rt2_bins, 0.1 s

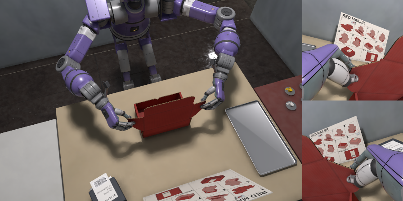R 682 -164 976, 20 79 -58, 97 -23 2, 0, tips 16 39 124, 22 52 125, 3 50 125, -13 48 121. L 688 164 975, 15 -79 -59, -98 -17 -2, 0, tips 16 -40 124, 22 -52 125, 4 -52 125, -12 -51 122. Base. Camera 1132 -188 1889, -50 13 -86, 27 96 -2

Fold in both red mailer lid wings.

0 126 129 128 129 128 120 255 128 128 128 128 128 128 128 128 128 128 128 128 124 127 128 128 128 140 255 128 128 128 128 128 128 128 128 128 128 128 128 128 128 128
